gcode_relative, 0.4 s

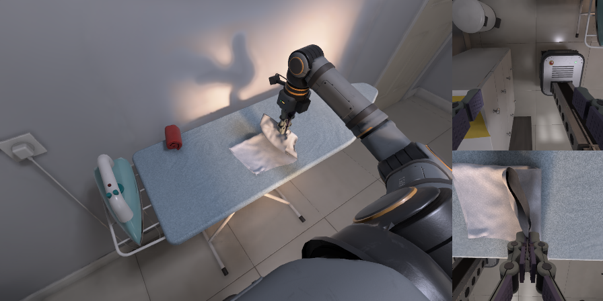R 461 -467 997, 4 1 -100, 0 -100 -1, 2. L 402 337 1197, 0 0 -100, 0 -100 0, 106. Camera 119 -40 1501, 54 -33 -77, -52 -85 0

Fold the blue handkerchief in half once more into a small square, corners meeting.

T1 G91 G1 X-0.6 Y-53.7 Z-18.1 A0.0 B0.0 C0.0 S5.6
T2 G91 G1 X0.1 Y-0.4 Z0.1
